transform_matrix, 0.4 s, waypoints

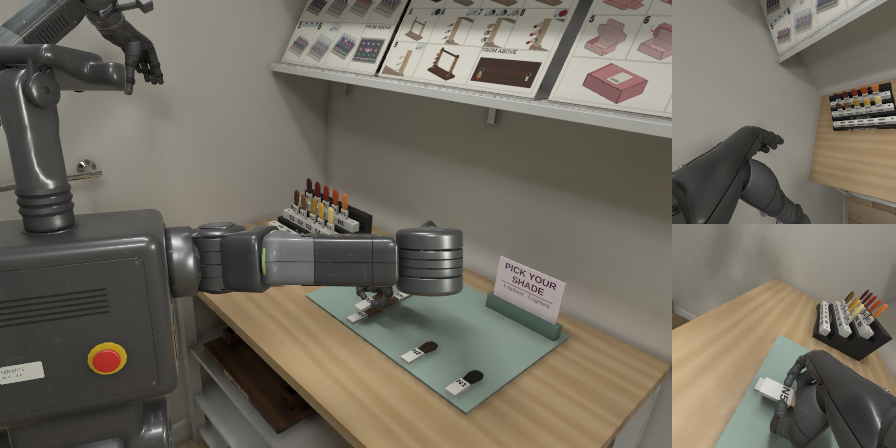R 201 -562 49, -6 21 -98, 94 34 2, 10, tips 18 29 107, 18 64 108, 7 45 63, -10 43 55, -22 42 51. L 509 -123 509, 7 -4 -100, -86 50 -8, 96, tips 15 12 123, 21 -106 124, 4 -106 125, -13 -107 122, -28 -104 102. Base. Camera -660 -179 650, 87 -30 -39, -31 -95 3
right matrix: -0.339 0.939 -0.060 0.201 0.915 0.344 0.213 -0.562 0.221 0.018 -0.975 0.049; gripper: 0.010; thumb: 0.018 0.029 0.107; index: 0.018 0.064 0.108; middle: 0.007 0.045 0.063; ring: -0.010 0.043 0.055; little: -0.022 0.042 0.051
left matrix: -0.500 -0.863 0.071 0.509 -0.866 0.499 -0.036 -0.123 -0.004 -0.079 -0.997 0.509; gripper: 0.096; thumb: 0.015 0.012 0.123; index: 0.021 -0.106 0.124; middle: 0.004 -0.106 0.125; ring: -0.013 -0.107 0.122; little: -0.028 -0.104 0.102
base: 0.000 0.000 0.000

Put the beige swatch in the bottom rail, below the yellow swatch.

right matrix: -0.340 0.937 0.081 0.303 0.911 0.349 -0.218 -0.547 -0.232 0.000 -0.973 0.068; gripper: 0.000; thumb: 0.018 0.036 0.104; index: 0.019 0.057 0.105; ring: -0.010 0.044 0.055
left matrix: -0.499 -0.864 0.071 0.510 -0.867 0.497 -0.040 -0.123 0.000 -0.082 -0.997 0.508
base: 0.000 0.000 0.001
